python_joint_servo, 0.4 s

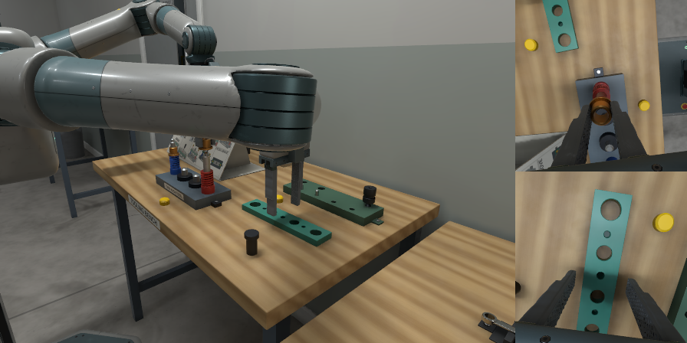R joints 87 57 -93 108 -94 85 135, 571 -339 50, 0 0 -100, 99 11 0, 76. L joints 114 2 -104 102 112 -73 7, 480 -107 182, 0 0 -100, -100 -6 0, 29. Torso joints 663. Base. Camera 81 -902 399, 55 76 -33, 81 -59 0
right.servo_j([1.517, 0.989, -1.626, 1.886, -1.634, 1.485, 2.359])
right.gripper.move(0.076)
left.servo_j([1.995, 0.033, -1.818, 1.776, 1.953, -1.277, 0.121])
left.gripper.move(0.029)
torso.move(0.663)
base.move(0.000, 0.000, 0.000)

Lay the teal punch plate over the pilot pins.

right.servo_j([1.506, 0.986, -1.629, 1.884, -1.644, 1.475, 2.361])
left.servo_j([1.990, 0.032, -1.822, 1.777, 1.946, -1.273, 0.124])
left.gripper.move(0.000)
